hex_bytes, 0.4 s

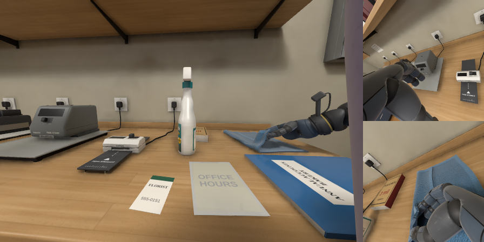R 300 113 405, -93 36 -7, 7 35 93, 27, tips 17 19 106, 26 62 106, 7 62 106. L -196 -206 177, 0 100 0, 64 0 -76, 83, tips 17 11 104, 26 -92 107, 7 -92 107. Head -40 9. Camera 163, 0 15 99, 100 0 0

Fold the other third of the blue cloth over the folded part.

7E67D97637AE708790AB8800800800800800800800800800800800800800800800000800800800800800800800800800800800
